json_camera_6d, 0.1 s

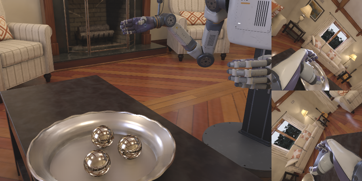R -26 -312 1239, -49 35 -80, -86 -5 50, 67, tips 15 6 124, 21 87 126, 4 88 125, -12 88 122, -27 93 108. L 260 -67 691, -90 -7 43, 44 -22 87, 67, tips 15 -6 124, 21 -87 126, 4 -88 125, -12 -89 122, -27 -93 108. Base. Camera 502, 1 -93 -36
{"right": {"position": [-0.026, -0.312, 1.239], "rotation": [-0.132, -0.937, -0.323, -0.864, -0.051, 0.501], "gripper": 0.067, "thumb": [0.015, 0.006, 0.124], "index": [0.021, 0.087, 0.126], "middle": [0.004, 0.088, 0.125], "ring": [-0.012, 0.088, 0.122], "little": [-0.027, 0.093, 0.108]}, "left": {"position": [0.260, -0.067, 0.691], "rotation": [-0.039, -0.973, -0.228, 0.436, -0.221, 0.872], "gripper": 0.067, "thumb": [0.015, -0.006, 0.124], "index": [0.021, -0.087, 0.126], "middle": [0.004, -0.088, 0.125], "ring": [-0.012, -0.089, 0.122], "little": [-0.027, -0.093, 0.108]}, "base": [0.000, 0.000, 0.000]}

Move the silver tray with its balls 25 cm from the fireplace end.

{"right": {"position": [-0.046, -0.295, 1.217], "rotation": [-0.274, -0.911, -0.307, -0.799, 0.038, 0.600], "gripper": 0.046, "thumb": [0.015, 0.018, 0.124], "index": [0.021, 0.076, 0.126], "middle": [0.004, 0.076, 0.125], "ring": [-0.012, 0.076, 0.122], "little": [-0.027, 0.081, 0.109]}, "left": {"position": [0.234, -0.074, 0.667], "rotation": [-0.092, -0.947, -0.309, 0.343, -0.321, 0.882], "gripper": 0.047, "thumb": [0.015, -0.018, 0.124], "index": [0.021, -0.076, 0.126], "middle": [0.004, -0.076, 0.125], "ring": [-0.012, -0.077, 0.122], "little": [-0.027, -0.082, 0.109]}, "base": [0.000, 0.000, 0.000]}
